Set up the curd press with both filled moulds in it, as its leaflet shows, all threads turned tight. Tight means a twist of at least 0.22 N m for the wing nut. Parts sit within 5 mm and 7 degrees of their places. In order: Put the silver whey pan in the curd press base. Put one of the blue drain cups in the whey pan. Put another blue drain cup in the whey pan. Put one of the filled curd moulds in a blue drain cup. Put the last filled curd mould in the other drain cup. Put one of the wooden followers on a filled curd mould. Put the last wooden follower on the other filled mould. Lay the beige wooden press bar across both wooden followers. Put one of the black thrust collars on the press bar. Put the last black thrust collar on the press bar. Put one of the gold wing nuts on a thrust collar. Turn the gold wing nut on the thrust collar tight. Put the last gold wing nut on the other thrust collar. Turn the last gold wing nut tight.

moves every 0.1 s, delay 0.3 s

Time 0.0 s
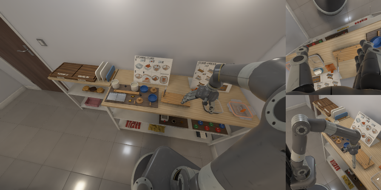C551 R592645340500600500417500556152t500408676i530590678m500590678r470590678e554529261

hold
B500500504
B500500514
B500500528
B500500541
R499500500 B500500552
R499500500 B500500561
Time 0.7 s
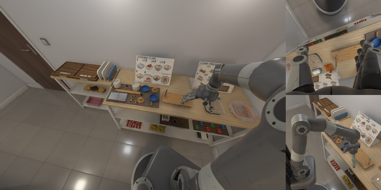C551 R592645340500600500417500556152t500408676i530590678m500590678r470590678e554529261

R499500500 B500500568
B500500572
R499500500 B500500573
B500500571
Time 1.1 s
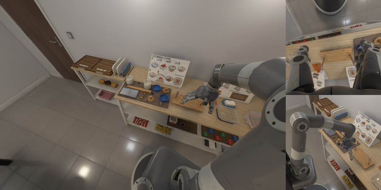C551 R592645340500600500417500556152t500408676i530590678m500590678r470590678e555529261

B500500567
B500500560
B500500550
R501500500 B500500539
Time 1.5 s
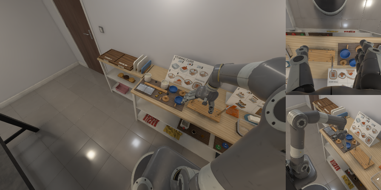C551 R592645340500600500417500556152t500408676i530590678m500590678r470590678e555529261

B500500526
B500500513
R502499499 B505500503
B515500500
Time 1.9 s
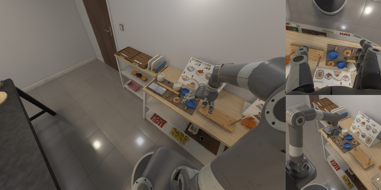C551 R592645340500600500417500556152t500408676i530590678m500590678r470590678e555529261

B528500499
B540500500
B550500500
B557500500
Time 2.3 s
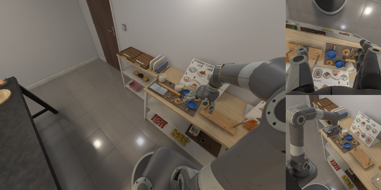C551 R592644340500600500417500556152t500408676i530590678m500590678r470590678e554529261

B561500500
B561500501
B558500501
B553500501
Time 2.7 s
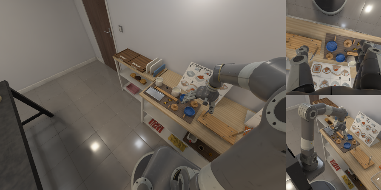C551 R592645340500600500417500556152t500408676i530590678m500590678r470590678e552529259

B544500500
B533500500
B521500500
hold
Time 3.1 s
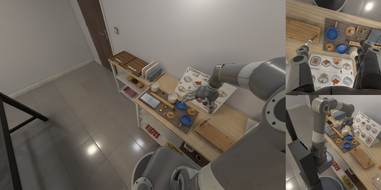C551 R592645340500600500417500556152t500408676i530590678m500590678r470590678e553529259

hold
hold
hold
hold
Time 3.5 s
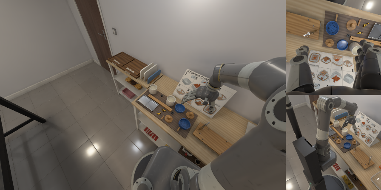C551 R592645340500600500417500556152t500408676i530590678m500590678r470590678e554529262

hold
R499498499t500501500i500499500m500499500r500499500
R498493499500502500500t500509500i500491500m500491500r500491500
R495488499500505500500t500512500i500488500m500488500r500488500
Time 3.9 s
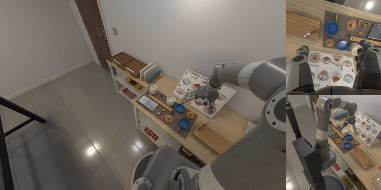C551 R592645340500600500417500556152t500408676i530590678m500590678r470590678e554529261

R484486497500509500500t500511499i500489499m500489499r500489499
R472489495500513500500t500508499i500490499m500490499r500490499
R462494494500516500500t500507500i500490500m500490500r500490500
R456499496500517500500t500506500i500495500m500495500r500495500
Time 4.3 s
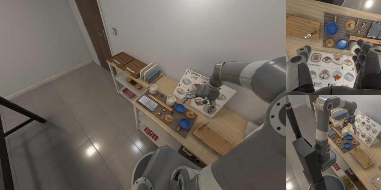C551 R590641339500600500420500561139t500418677i530579679m500579679r470579679e553528259

R455503498500518500500t500507500i500496500m500496500r500496500
R455506501499518501500t500499500
R455509505500518501500t500508502i500492501m500492501r500492501
R456511508500519500500t500503499i500499500m500499500r500499500
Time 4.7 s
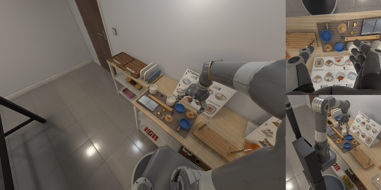C551 R573639338501600500438500578121t500426676i530570678m500570678r470570678e550527252

R457512511500519501500t500507500i500497500m500497500r500497500
R458514514500518501500t500500499i500503500m500503500r500503500
R460516517500518501500i500502500m500502500r500502500
R462516519501518500500
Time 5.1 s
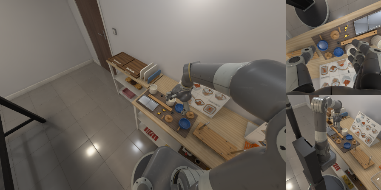C551 R553643340501600500463501593111t500431677i530565678m500565678r470565678e547527253

R463517521501518500500
R465519521501519501500
R467520523501519501500
R468521525501518501500
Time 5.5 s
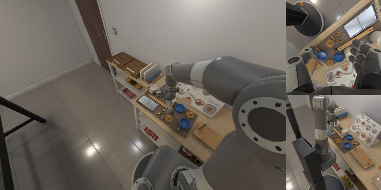C551 R536650348501600499490501600113t500431676i530567678m500567678r470567678e544529263

R469523525501518500500
R471525525501518500500
R473528524501519501500e478520529
R476530523501519501500
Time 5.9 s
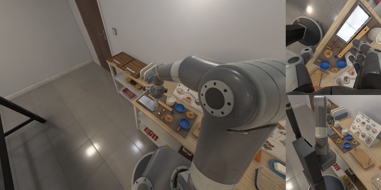C551 R521660359500600499519501598113t500430676i530567678m500567678r470567678e538535277

R480533520501517500500
R484534517501516500500
R490530511502514501500
R495525506502511501500
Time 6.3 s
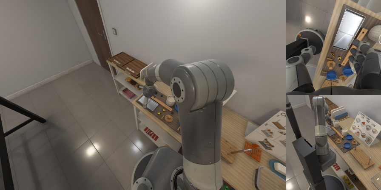C551 R509673369500600499546501589113t500430676i530567678m500567678r470567678e529544291

R499518503501508500500
R500512501501505500500
R500506500
hold
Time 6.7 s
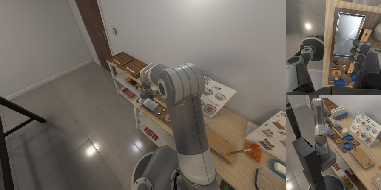C551 R505685373500600499563500578113t500430676i530567678m500567678r470567678e523552299

R501499500500500500500
hold
R500500500
hold
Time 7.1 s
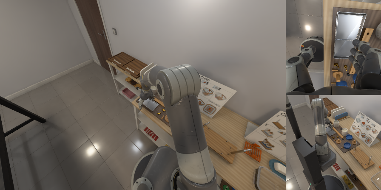C551 R505688373500600500565500576113t500430676i530567678m500567678r470567678e522554301

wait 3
R500507500
R499514499500501500500
R497522497
R496525496
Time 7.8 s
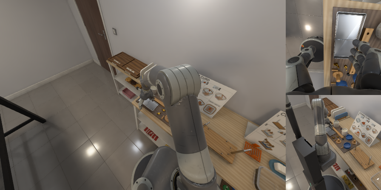C551 R505688373500600500565500576113t500430676i530567678m500567678r470567678e522554301

R496522495
R496517494
R494512492
R492508491
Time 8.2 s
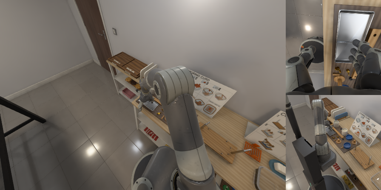C551 R503696372500600499566500575113t500430676i530567678m500567678r470567678e520558304

R491504490
R491501488
R491499489
R491499489
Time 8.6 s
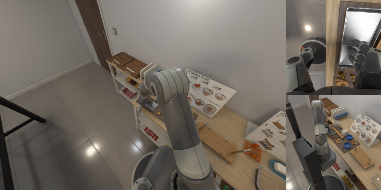C551 R501702369500600500566500575113t500430676i530567678m500567678r470567678e518560305

R490500489
R491500489
R492500490
R493500492
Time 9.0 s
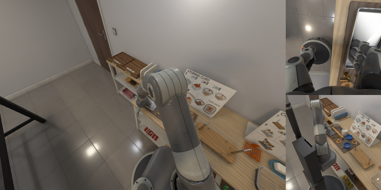C551 R497703364500600500566500575113t500430676i530567678m500567678r470567678e515559303

R496500496
hold
hold
R504497504
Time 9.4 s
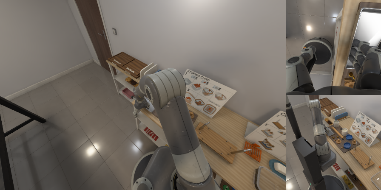C551 R493703360500600500566500575114t500430676i530568678m500567678r470567678e513558301

R509493510
R514486516
R517480520
R519482526
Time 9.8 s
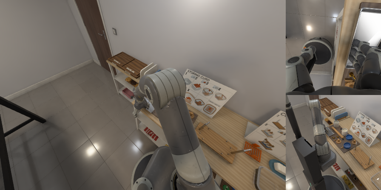C551 R493702361500600500566500575114t500430676i530568678m500567678r470567678e514557301

R520488531
R517495530
R513498525
R509500517
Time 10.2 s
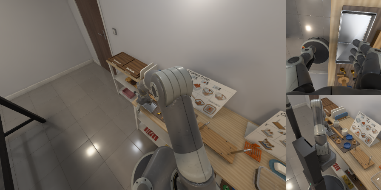C551 R500695370500600500566500575114t500430676i530568678m500567678r470567678e519556302

R506500512
hold
hold
R500500500
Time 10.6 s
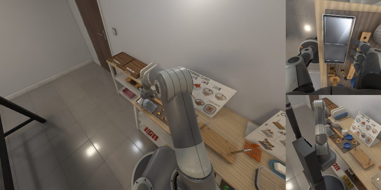C551 R506694381500600499566500575114t500430676i530568678m500567678r470567678e522561307

R500500500
hold
hold
hold
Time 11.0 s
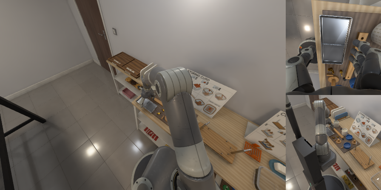C551 R507694382500600500566500575114t500430676i530568678m500567678r470567678e522561308

hold
R501507500
R501514500500501500500
R500518500
R500518500
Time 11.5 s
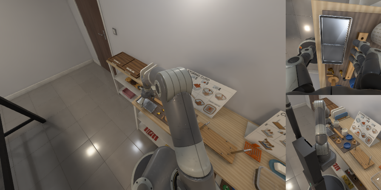C551 R507694382500600500566500575114t500430676i530568678m500567678r470567678e522561308

R501515499
R501511499
R500505500
R500501500500501500500
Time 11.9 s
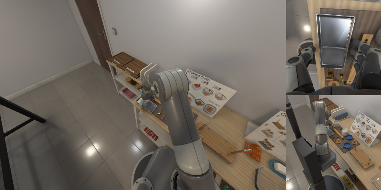C551 R507701382500600499567500574114t500430676i530568678m500567678r470567678e521565311

hold
hold
Rt500505500i500496500m500496500r500496500
Rt500506500i500490500m500490500r500490500
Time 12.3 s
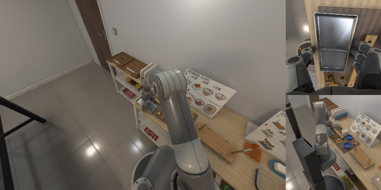C551 R507704382500600500567500574114t500430676i530568678m500567678r470567678e521567312

Ri500495500m500496500r500496500
Ri500495500m500495500r500496500
Ri500497500m500497500r500501500
Rt500502500
Rt500504500i500500499m500500499
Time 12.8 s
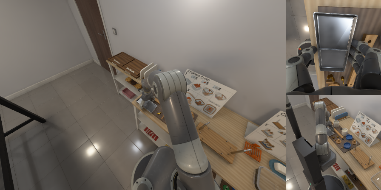C551 R507704382500600500567500574103t500435676i530561678m500561678r470561678e521567312

Rt500501500i500499500r500500499
Rt500510500i500494500m500494500r500494500
Rt500520499i500488500m500488500r500489500
Rt500525498i500486500m500486500r500487500
Rt500521499i500488500m500488500r500490500
Rt500520499i500488500m500488500
Rt500516499i500489500m500489500r500492500
Rt500513500i500492500m500492500r500493500
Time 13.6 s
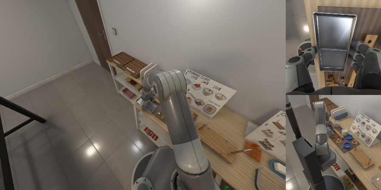C551 R507704382500600500567500574097t500438676i530558678m500558678r470559678e521567312

R500498500t500510500i500494500m500494500r500495500
R501492499t500508500i500495500m500495500r500496500
R503483497t500507500r500497500
R509474490t500507500r500498500
R515468483t500507500i500496500
R523467474t500506500m500496500
R529468468500501500500
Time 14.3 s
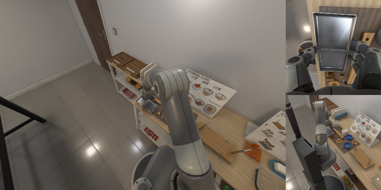C551 R508699381500600500567500574098t500437676i530558678m500558678r470559678e522564310

R532471465
R533474464
R535476463
R537478463
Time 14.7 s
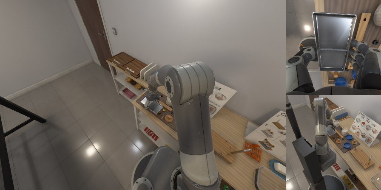C551 R519685369500600501568499573098t500437676i530558678m500558678r470559678e528551299

R538479463499501500500
R538481464
R539482465
R540482466
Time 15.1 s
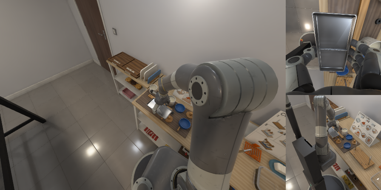C551 R534675353500600501568499573098t500437676i530558678m500558678r470559678e536538283

R542483467
R543484467498501499500
R544485468
R544485470
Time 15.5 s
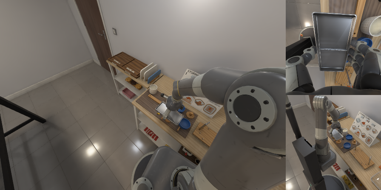C551 R551668337500600501568499573098t500437676i530558678m500558678r470559678e544531267

R545486471499501500500
R547487472
R548488474
R549488476
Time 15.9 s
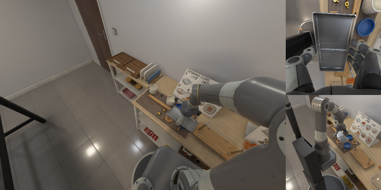C551 R570661323500600500569500572098t500437676i530558678m500558678r470559678e549527253

R550489477499501499500
R551490478
R552492480
R553494482
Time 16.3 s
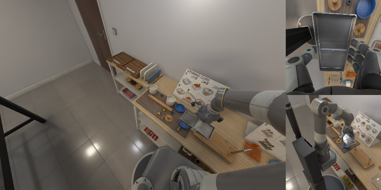C551 R591656312500600500569500572098t500437676i530558678m500558678r470559678e551526245

R553497483
R553500484499501499500
R551507486
R547516488e521511535
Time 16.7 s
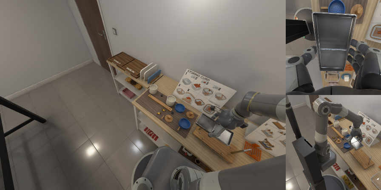C551 R614653303500600500570500572098t500437676i530558678m500558678r470559678e554526247

R531533492
R512547497
R502551499
R500549500t500507501
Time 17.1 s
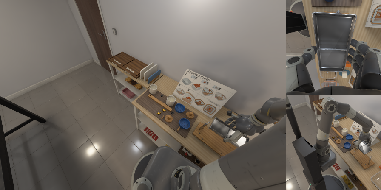C551 R635659297500600499570501571098t500437676i530558678m500558678r470559678e563530260

R499542500
R498533500
R498522500t500508500i500495500
R498514500t500509500m500495501r500497500
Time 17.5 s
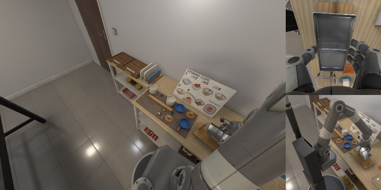C551 R637681296500600498570501571098t500437676i530558678m500558678r470559678e573537274

R499506500
hold
Rt500509500m500494500
Rt500510500i500494500r500496500
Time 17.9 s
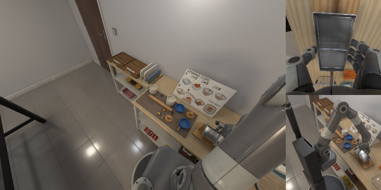C551 R637690296500600499571501571098t500437676i530558678m500558678r470559678e579542280

hold
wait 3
R501506500500501500500
R502513500
R502516500
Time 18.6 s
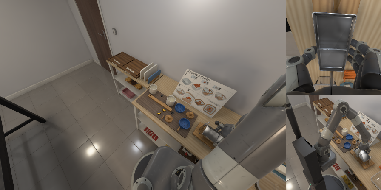C551 R637690296501600499570500571097t500437676i530558678m500558678r470559678e579542280

R501515500
R500513500
R499510500
hold
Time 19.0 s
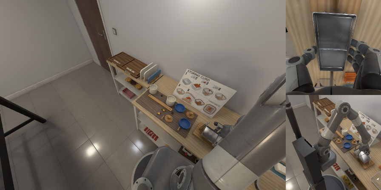C551 R637695296500600499571501570097t500437676i530558678m500558678r470559678e582545282

hold
R500500500
hold
hold
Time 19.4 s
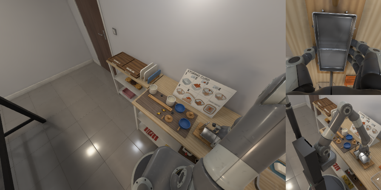C551 R637699296501600499571500570097t500437676i530558678m500558678r470559678e585547283

hold
Rt500504500i500497500m500497500r500499500
Rt500499500i500499500m500499500r500499500
Rt500499500i500502500m500502500r500502500
Rt500498500i500503500m500503500r500503500
Rt500497500i500504500m500504500r500504500
Rt500494500i500507500m500507500r500507500
R500501500t500496500r500505500
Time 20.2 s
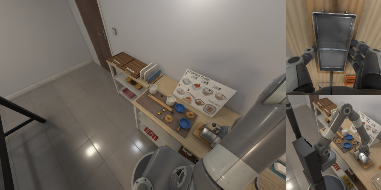C551 R638699296501600499571500570101t500435676i530560678m500560678r470560678e585547283

hold
Rm500501500
hold
hold
hold
